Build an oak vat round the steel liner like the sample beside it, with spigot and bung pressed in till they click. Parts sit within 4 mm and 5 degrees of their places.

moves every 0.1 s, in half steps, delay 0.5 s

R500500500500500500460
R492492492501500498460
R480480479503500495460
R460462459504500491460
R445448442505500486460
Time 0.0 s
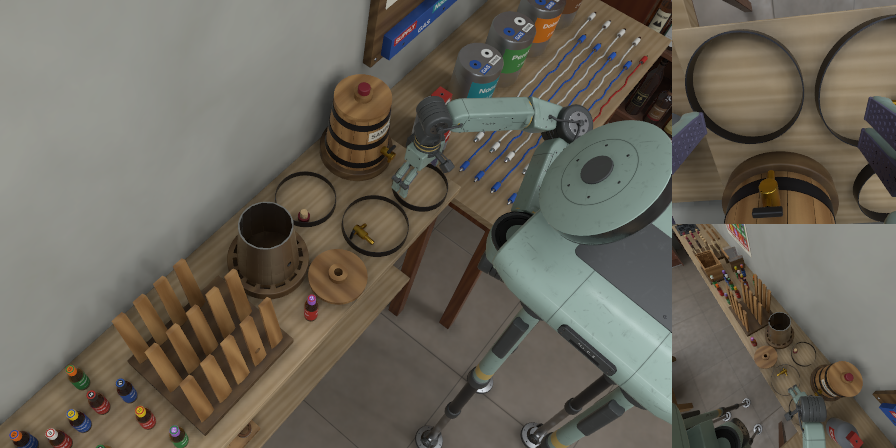C560 R574854489500600500428500431120e660815504

R446446440505504486460
R460456451503508489460
R475468469503526495460e453474496
R487480481504550501460e472498503
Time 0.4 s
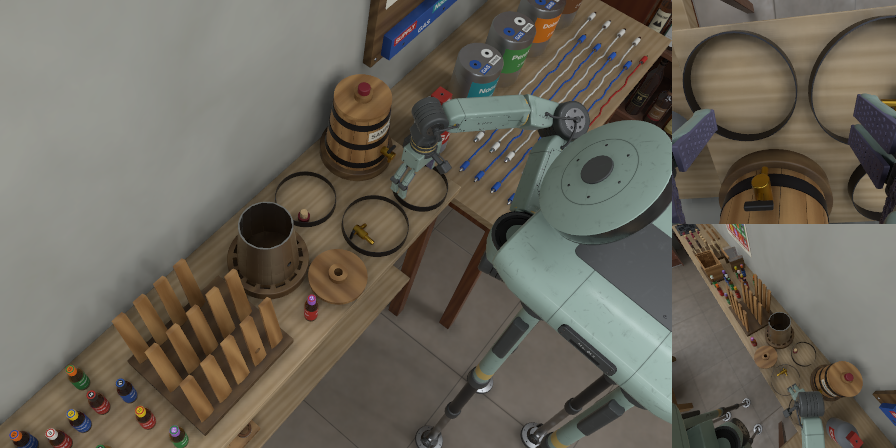C560 R571851486503600501428503431103e657812504

R491484484508578506464e485504504
R493484483510600508500e492500502
R496484485513612509500e494498500
R496486486513616509500e496498499
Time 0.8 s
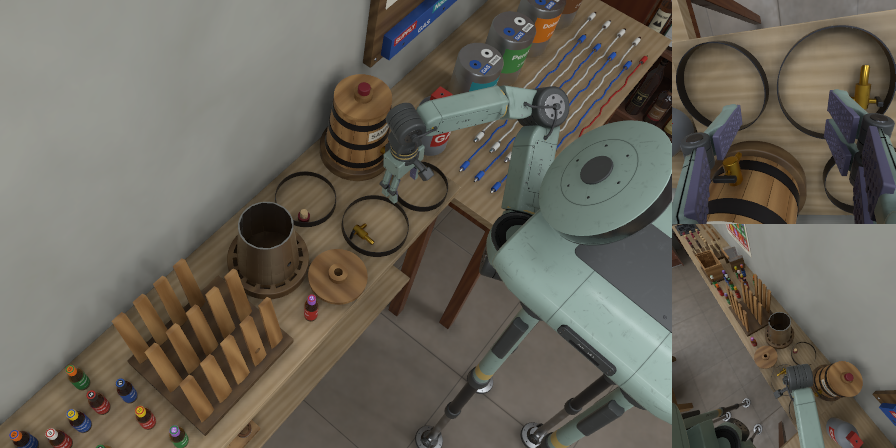C560 R561841475512599504426511434067e639798503

R499488490513614511500e499498498
R501486489513614511500e499496498
R506486490515616510500e498494499
R506486490515616510500e497492497
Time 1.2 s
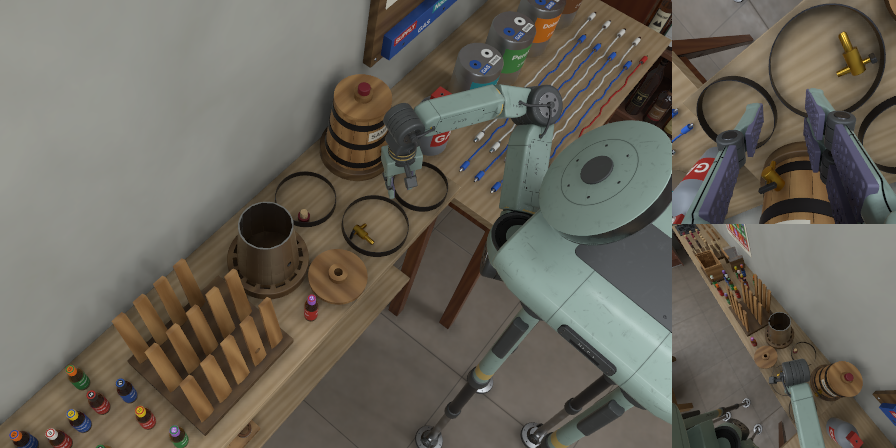C560 R559837472510599504401510487031e635797503

R508486490513616511500e505482488
R511486487511616509500e507480486
R517482485509616510500e508486490
R519478485507610511500e507496496
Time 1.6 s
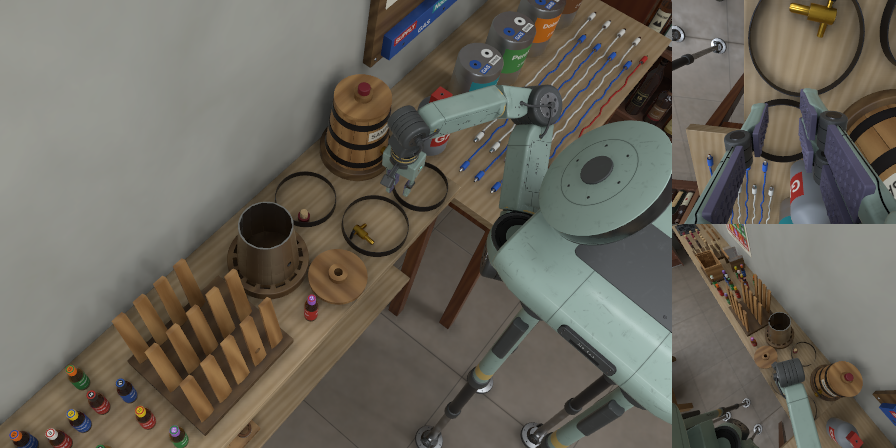C560 R559834470507600507423501564026e634796503

R521478486505592511500e509504502
R521480486503570510500e517500495
R516488490500540506500
R507494496499518502500
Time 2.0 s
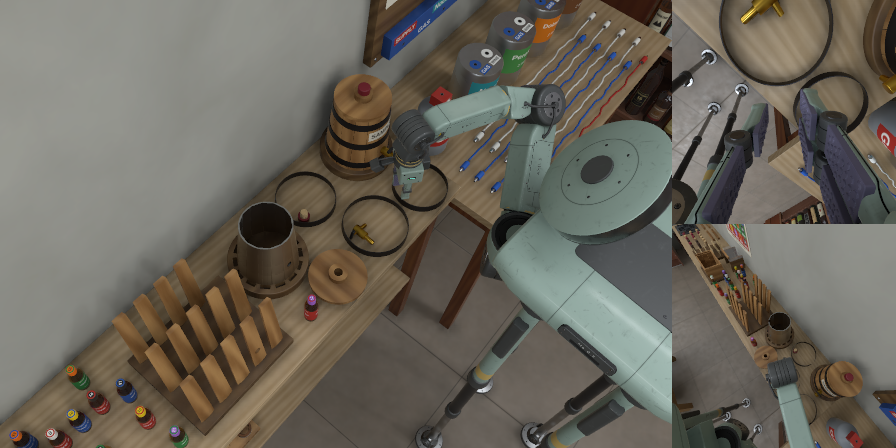C560 R562831467507599511505489599026e635792500

hold
hold
hold
B500501500
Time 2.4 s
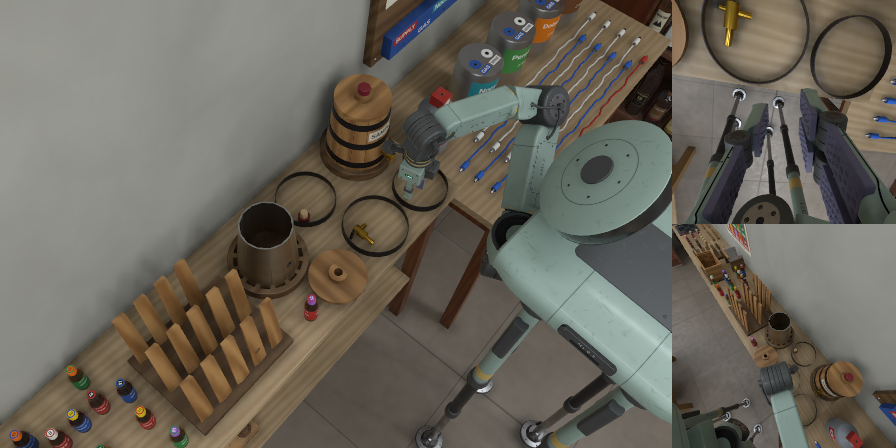C560 R566827464506599510554489584026e638792499

B499503499
B499506498
B498509496
B497512495
B496514494
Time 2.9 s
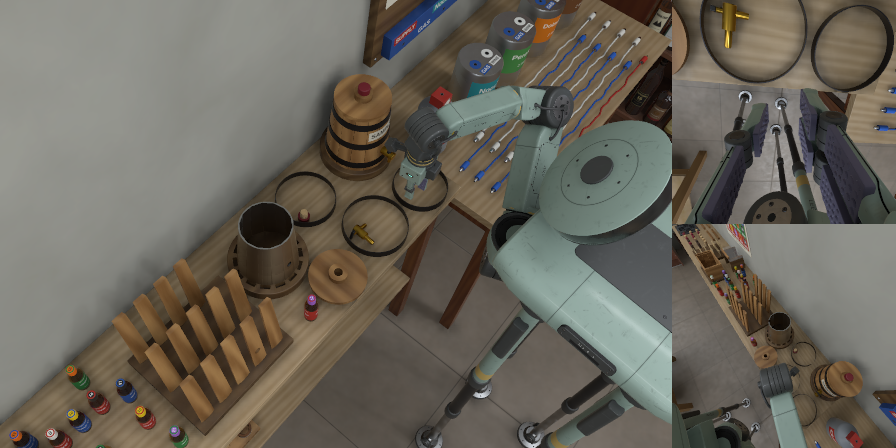C560 R566827464506599509556489582026e639792499

B496517494
B496520493
B495523491
B494525490
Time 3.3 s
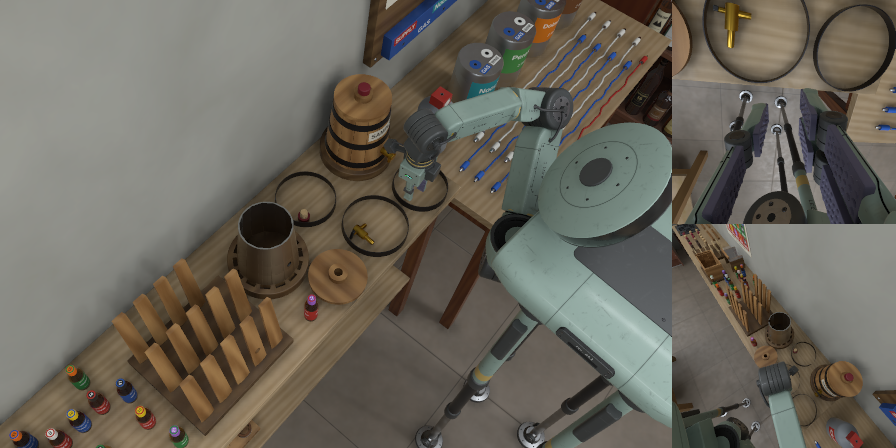C560 R565827463506599509556489582026e638792497

B493528489
B493530489
B493532488
B492534487
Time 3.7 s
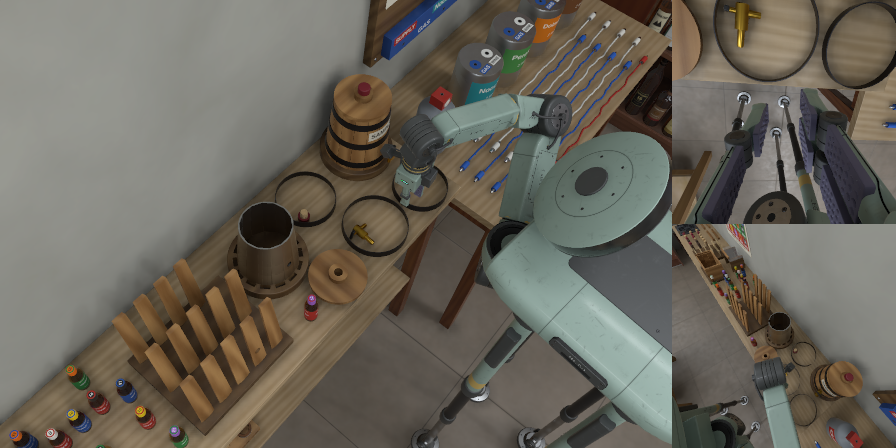C560 R563827459506599509557489581026e636792492

B492537486
B491539485
B491540485
B491542484
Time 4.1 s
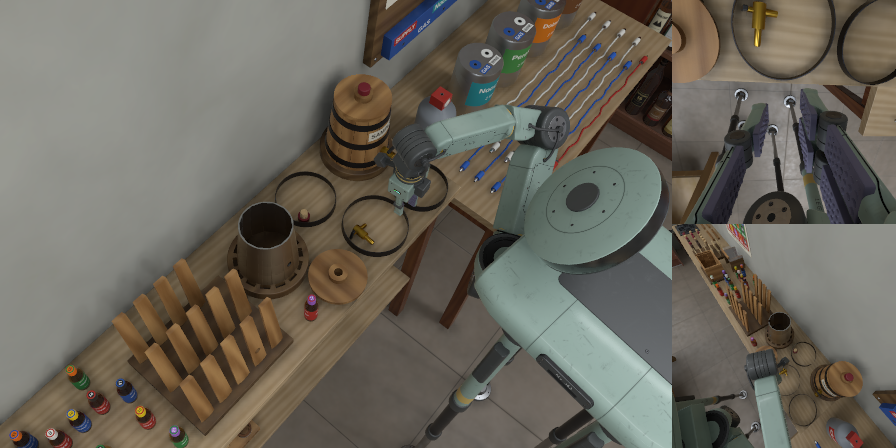C560 R558827451506599509560489579026e632792480

B490544483
B490545483
B490545483
B490547482
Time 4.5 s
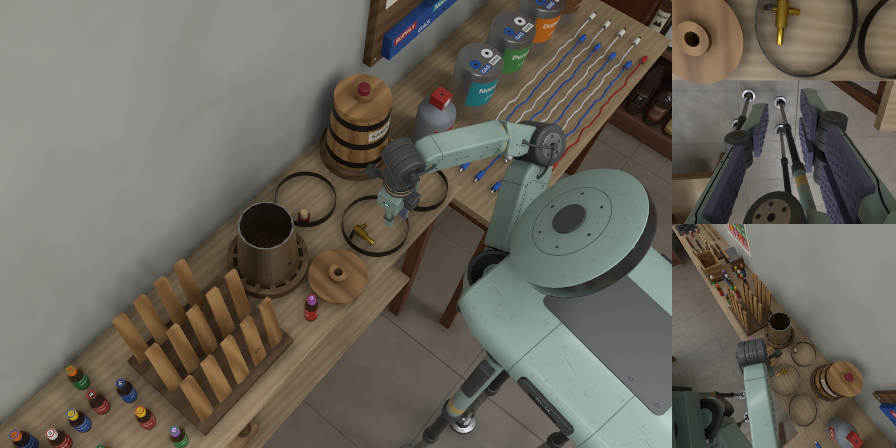C560 R553827443507599508563489577026e629792471

B489548481
B489548482
B489547482
B490547482
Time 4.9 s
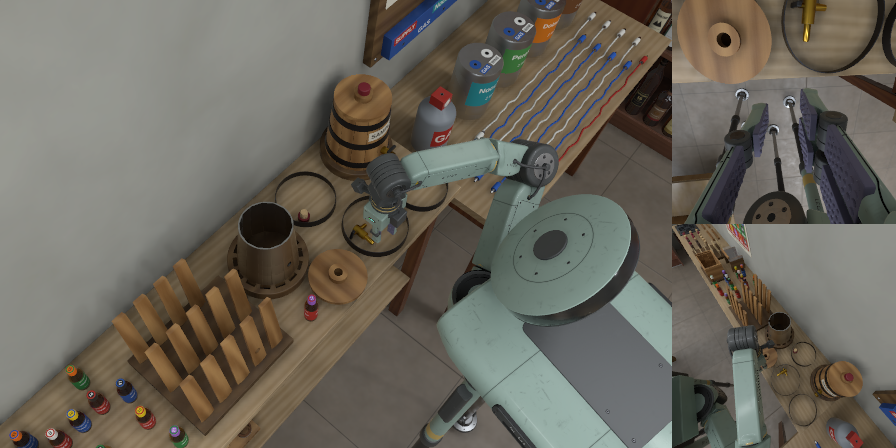C560 R545827433507599508566489574026e623792457

B490548481
B489549481
B489547482
B489546483
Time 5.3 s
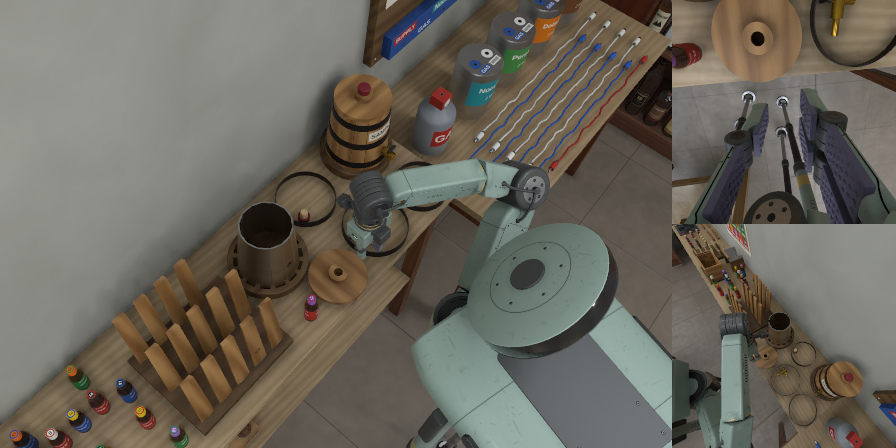C560 R537827422507599508570489570026e615792442

B490546483
B490546482
B490544483
B490543484
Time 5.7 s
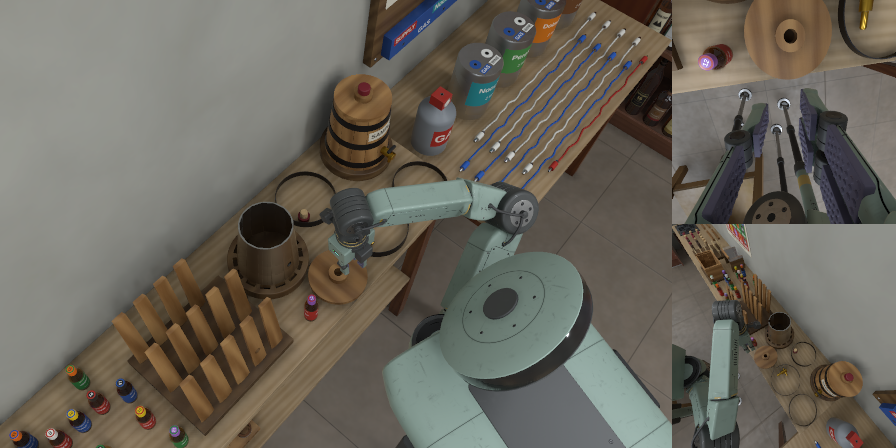C560 R526827410508599507574489566026e605792424

B491541485
B491540485
B492538485
B492536485
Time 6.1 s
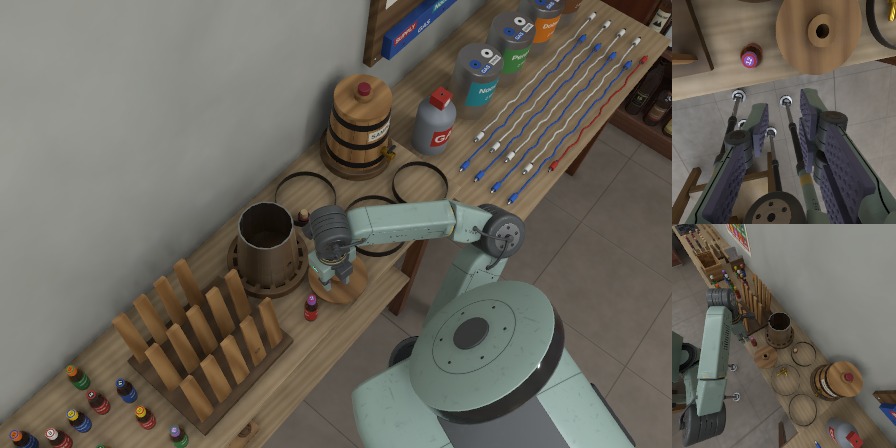C560 R518827402508599507577489563026e598792414

B492534487
B493532488
B493530489
B494527490
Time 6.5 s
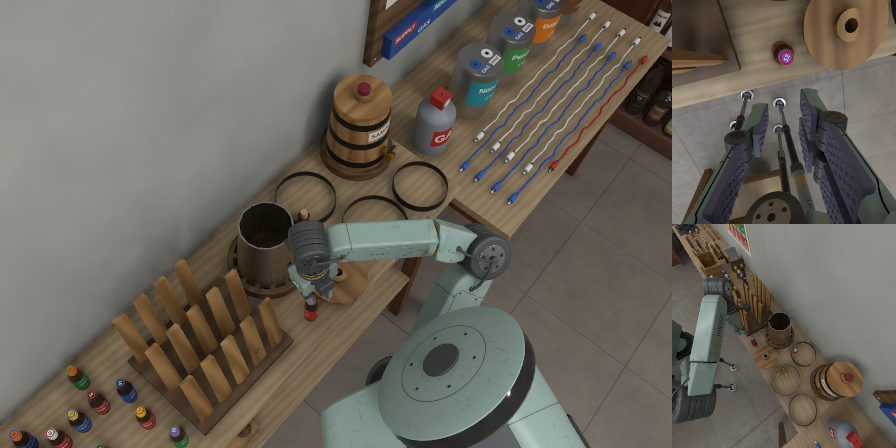C560 R509827394509599506580489559026e589792403

B494524491
B495522491
B496519492
B496517493
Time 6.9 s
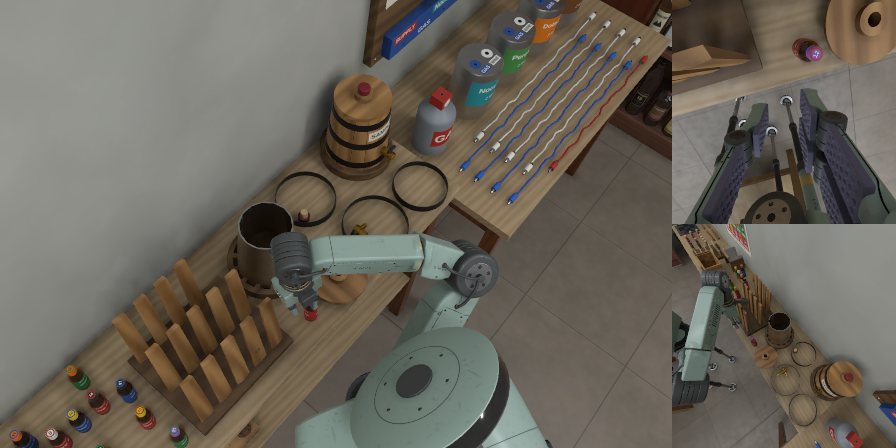C560 R501827388509599506582489556026e582792393

B497513495
B497510496
B498507497
B499505498
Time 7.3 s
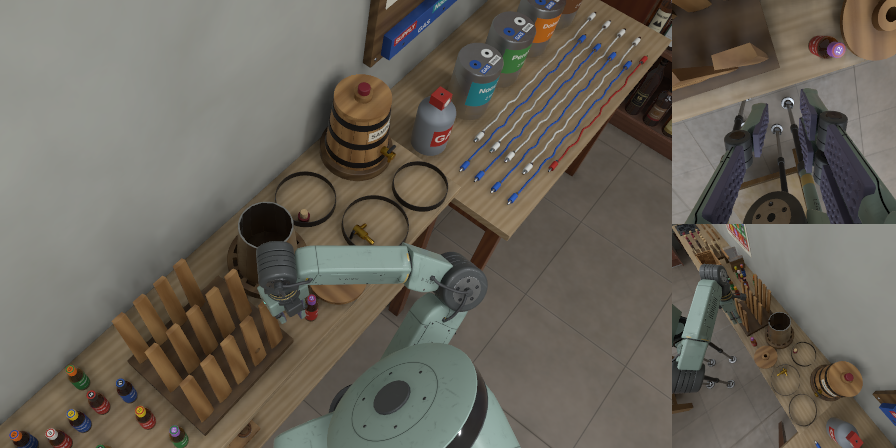C560 R495827383509599506584489553026e575792385

hold
hold
hold
hold
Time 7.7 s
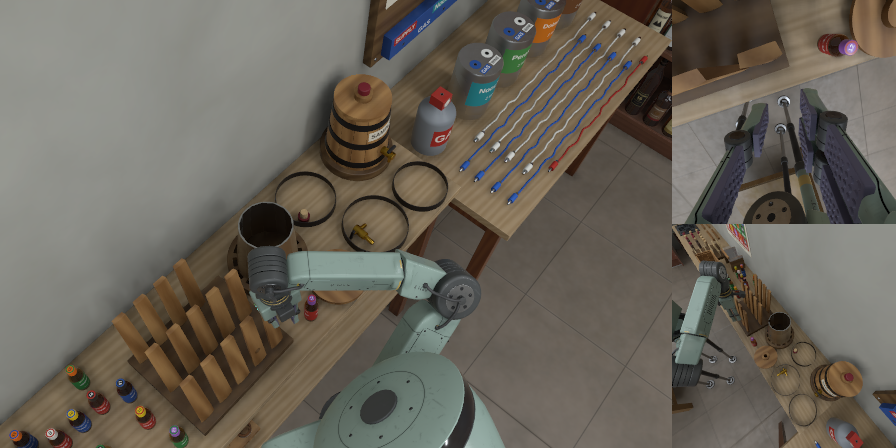C560 R492827381509599506585489552026e573792383

hold
R485490500500512500500e482496509
R473480501500526500500e464492520
R465476499501554498500e450494530
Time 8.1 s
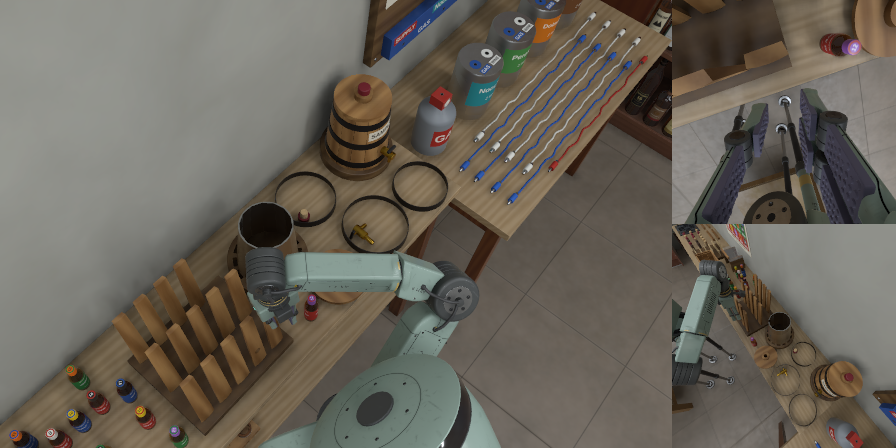C560 R492827380509599506585489552026e572792382

R463480500501578498500e450488522
R464488497499596498500e454488514
R466494497499602496500e461494515
R464498495499602496500e462502521
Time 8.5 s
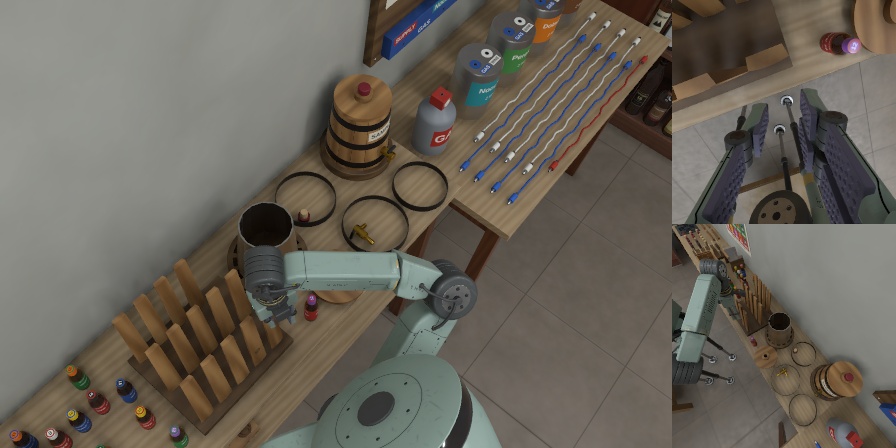C560 R490825380509599505588489547026e571792382

R460502496499592496500e464504520
R460504496499568498500e465504518
R462504496499542498500e467504515
R476502496500518500500e480502510
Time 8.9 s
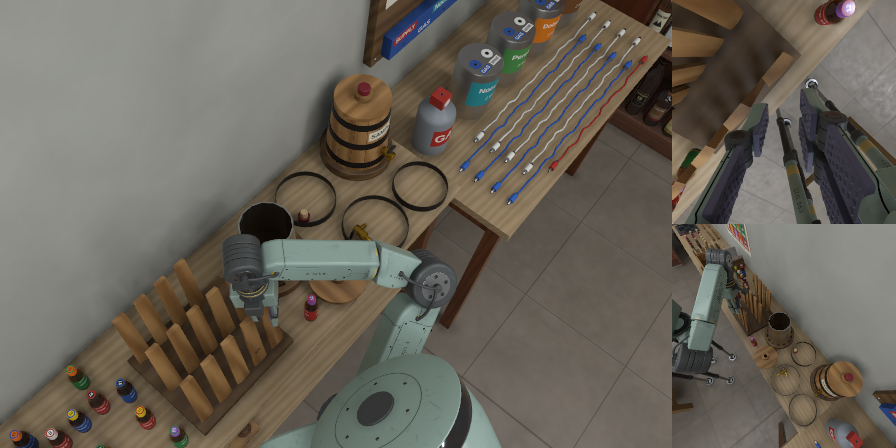C560 R482822380513599499599487492026e561789387

R491500498
hold
R500500500500500500500
R500504500500500500494
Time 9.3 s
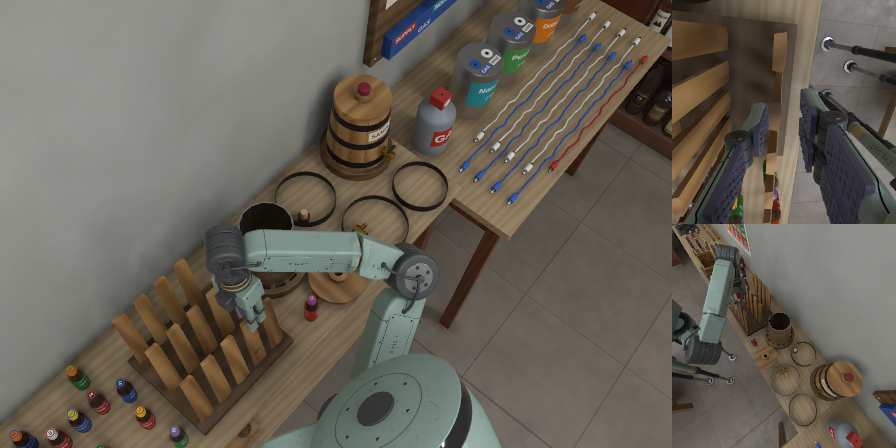C560 R474822379512599491579485440026e553790391

R504518499
R507532496
R509540495
R507538494501500502500
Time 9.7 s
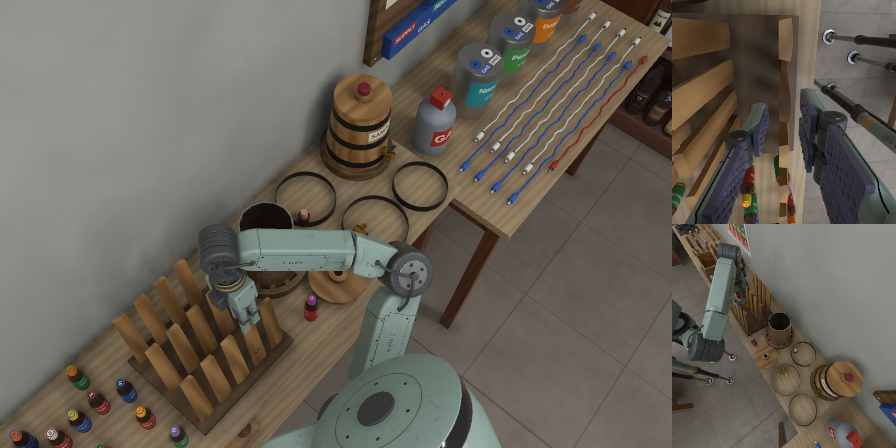C560 R472822379512599490576485437026e551790392

R505524497
hold
R500500500
R500500500500500500479
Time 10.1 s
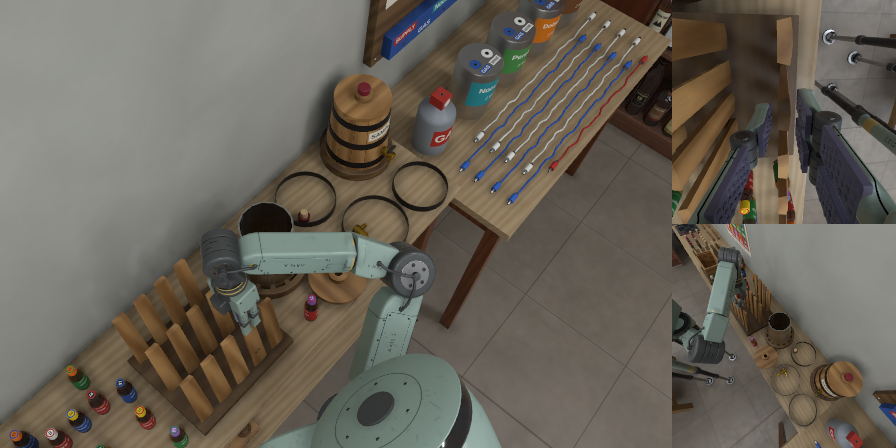C560 R473828378512599490576485437020e553791393

hold
hold
hold
hold
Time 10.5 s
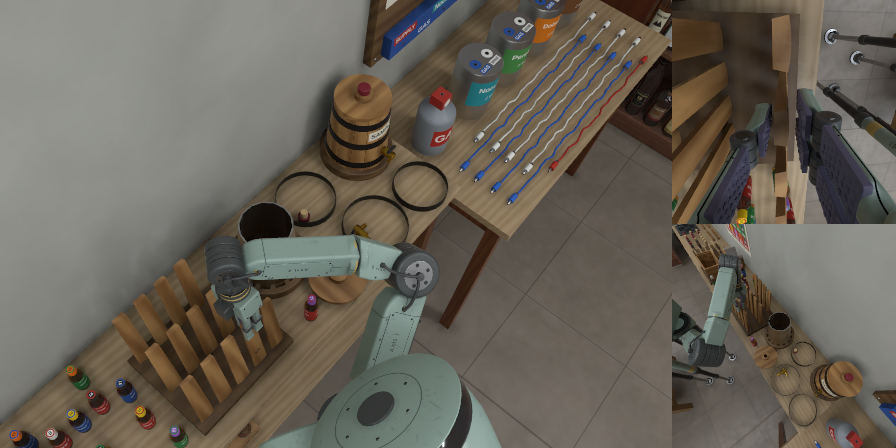C560 R474831378511599490576485436020e554793393

hold
hold
hold
R500498500
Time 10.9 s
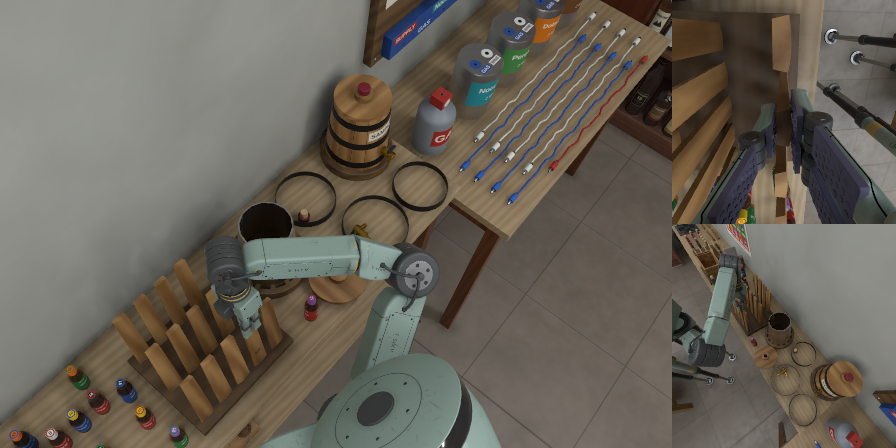C560 R474831378511599490576485436010e554793393

R500490500
R501480498
R501476498502500501500
R501478498
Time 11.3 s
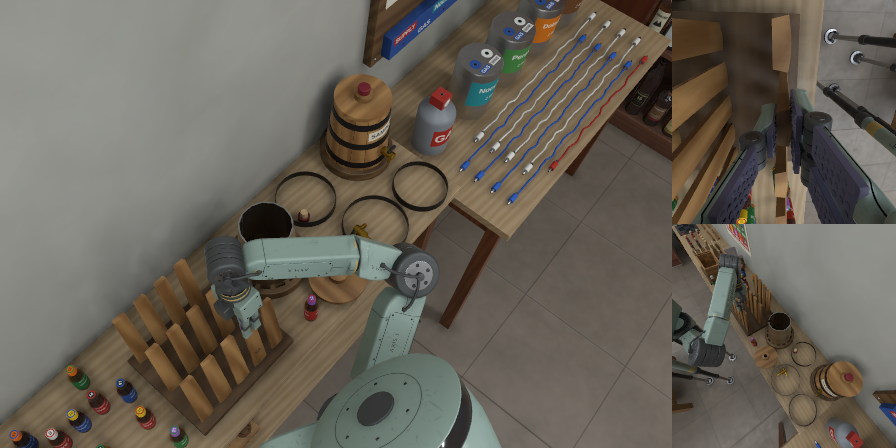C560 R474831378511599490576485436009e554793393

R502486499
hold
hold
hold
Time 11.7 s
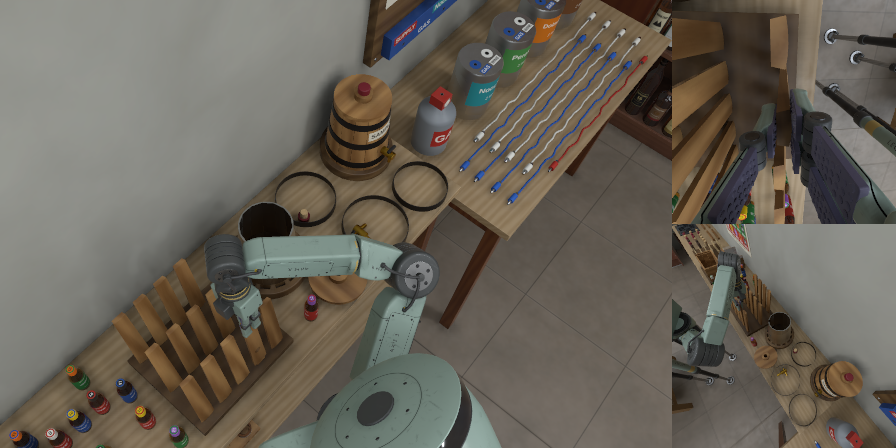C560 R474828378511599491576486436009e554792392

R515490500
R534482503500498500500e524512498
R562480514500496500500e547524498
R579486532500494500500e563536495
R578490566501494502500e567532488
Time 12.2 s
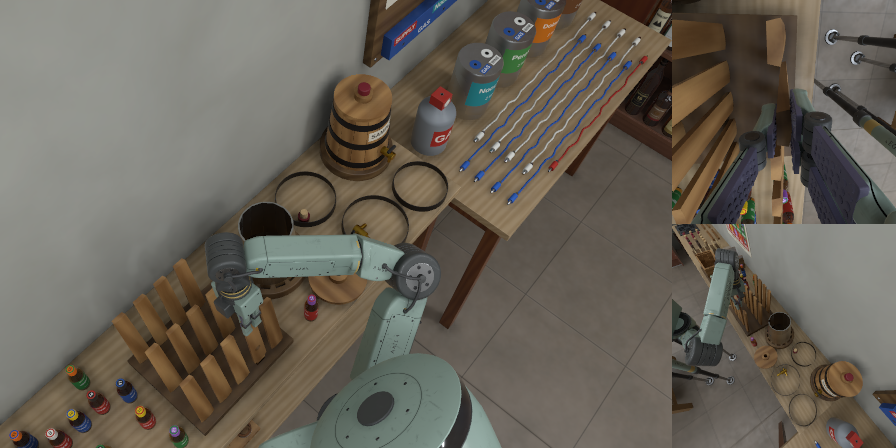C560 R474826378510599491576487436009e554791391

R563494595501494504500e556518479
R540500618503498505500e535510484
R524504628504502507500e514512498
R516506628503506503500e497506505
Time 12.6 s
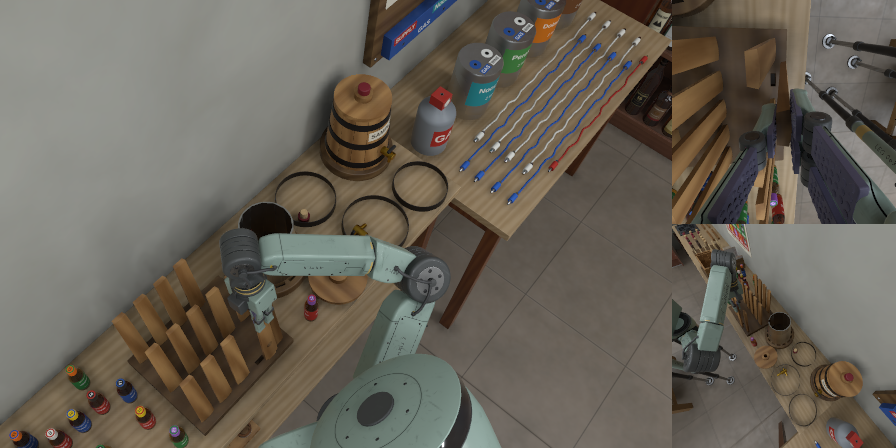C560 R483823379510599492577487438009e559793391

R518506619504508501500e489496505
R517504595506506498500e488492503
R514502567e490492503
R507502535503502497500
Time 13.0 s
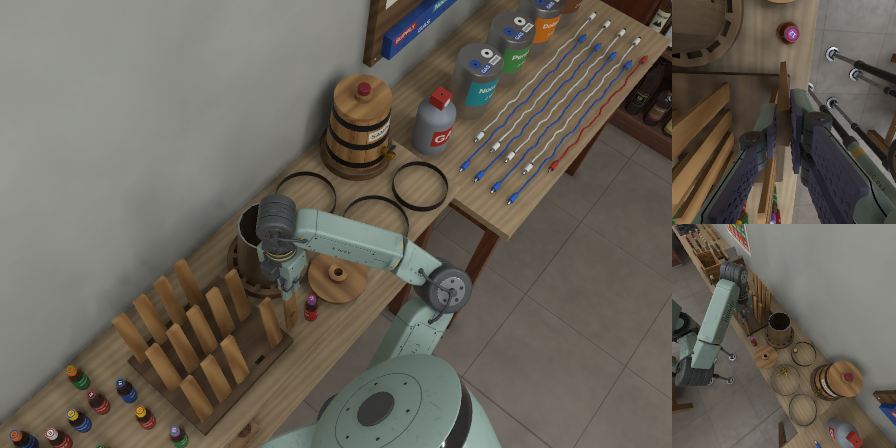C560 R495822399507600493579490440009e571798388

hold
hold
hold
R488500509
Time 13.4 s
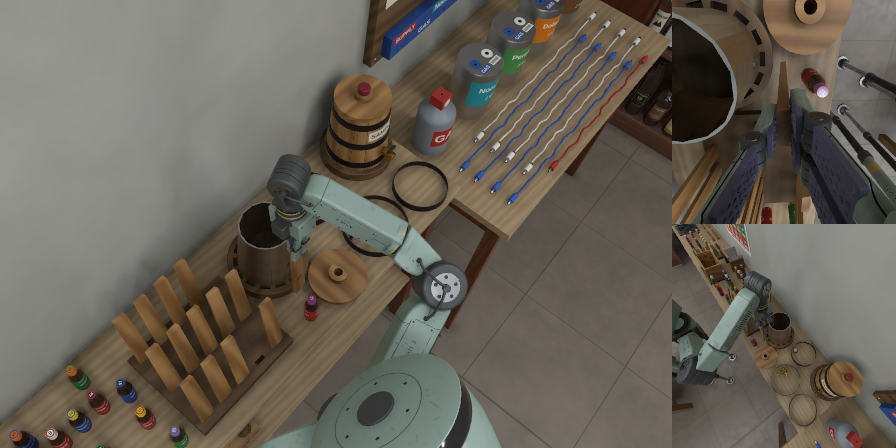C560 R499823422506600494576492436009e569798389

R478502518
R473504522500498500500
R475504521
R483506513
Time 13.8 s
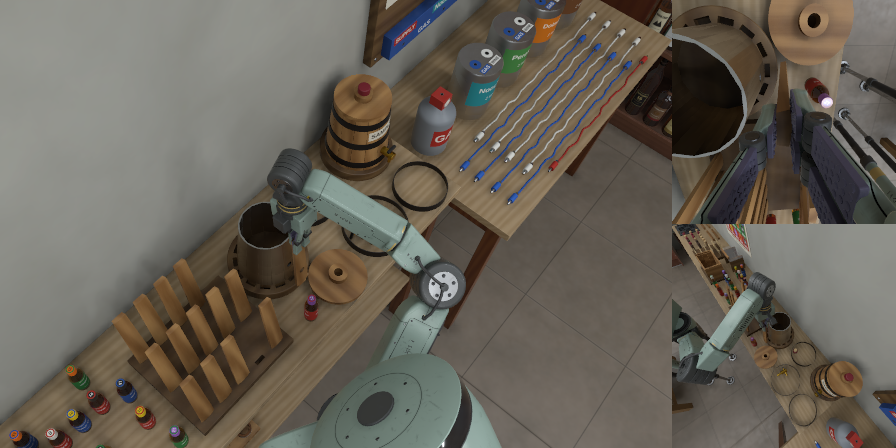C560 R499823424507600495576491435009e569798389

R493512506
R500516500
R502518499
R500518500
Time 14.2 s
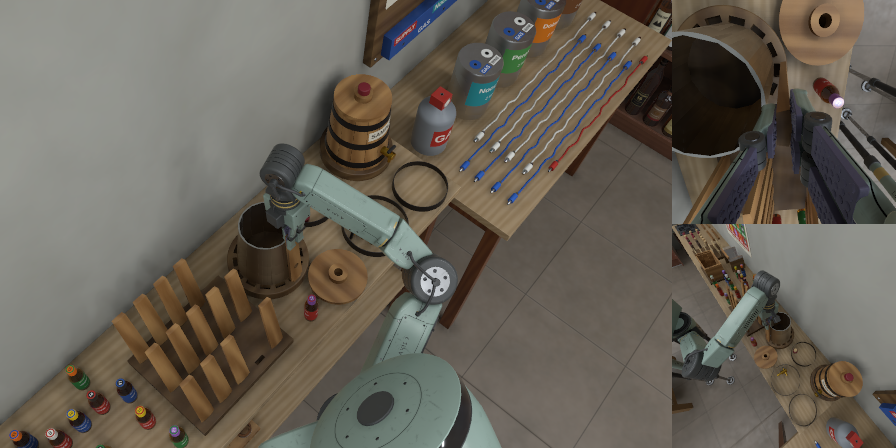C560 R495824427507600494576491436009e565798391

R500516500498500501500
hold
hold
R500500500
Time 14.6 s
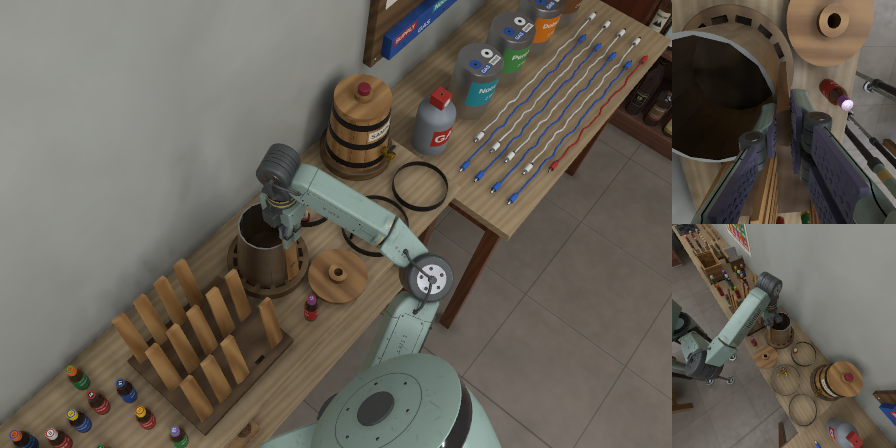C560 R493826428507600495576492436009e563799393

hold
R500500500500500500517
hold
hold
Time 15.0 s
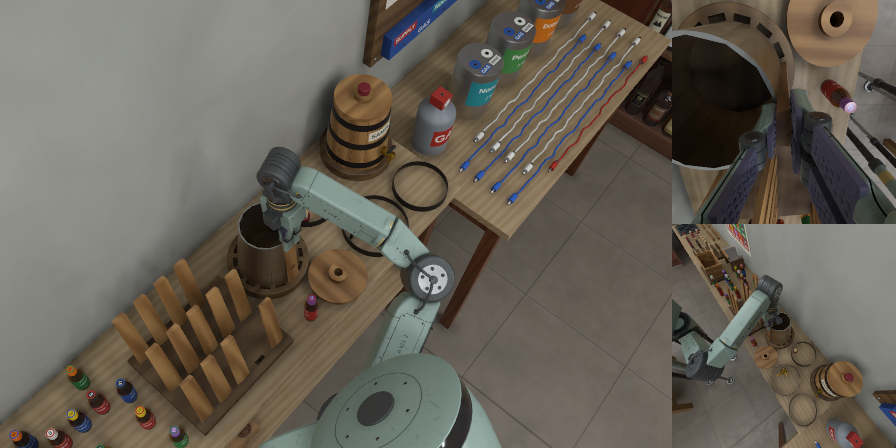C560 R493829428506600494576491436009e564800393

hold
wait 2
R500498500
R499482502
R496464501
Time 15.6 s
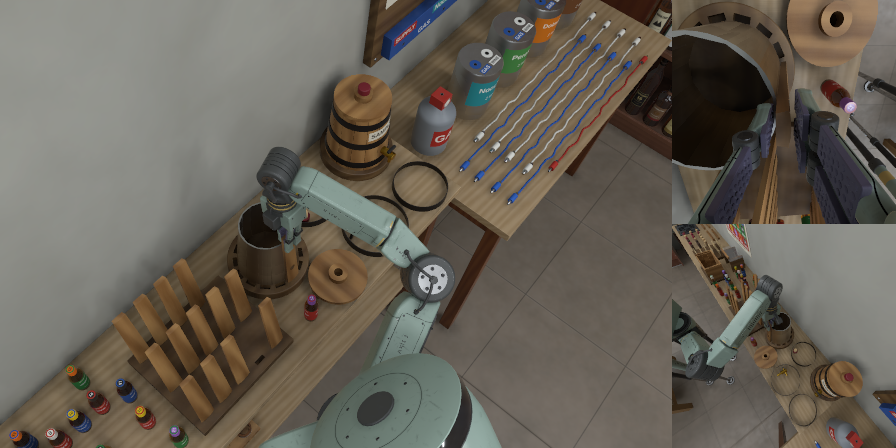C560 R493829428506600494576491436025e564800393

R494456493
R490460480
R484476455
R478494427
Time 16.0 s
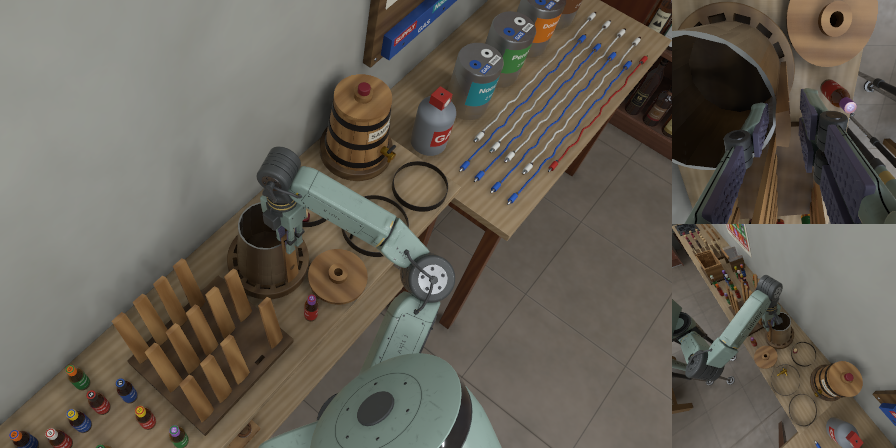C560 R493828428506600494576491436027e564800393

R471504402497500497500
R470506390494500493500
R469508386494502493500e488496503
R471510392494502493500e486504510
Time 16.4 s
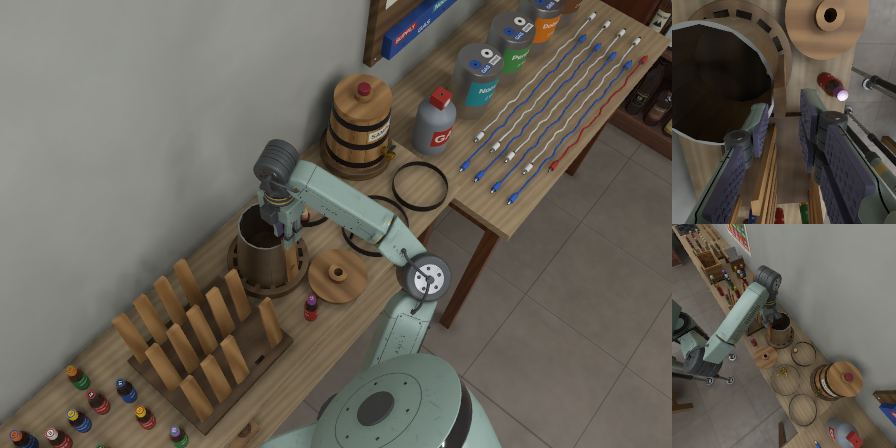C560 R491820424506600494576491436027e562795391

R477508415
R484504442
R492502471
hold
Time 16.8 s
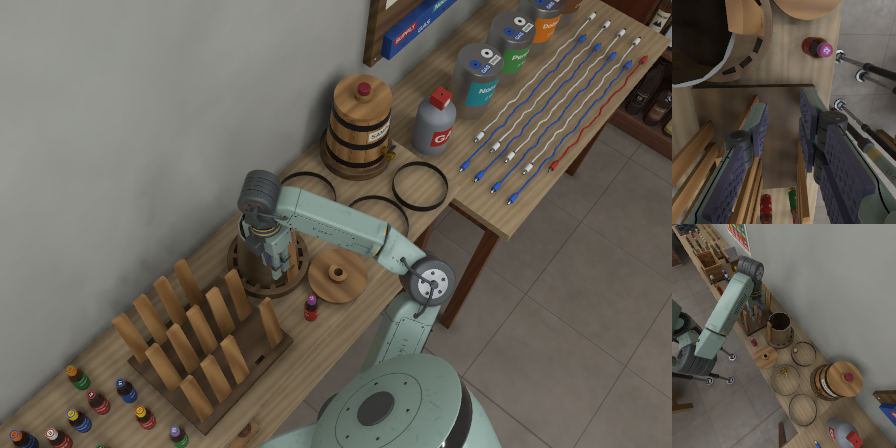C560 R485821403510599493576488436027e562792389

hold
hold
R503516497498500501494
R505534497
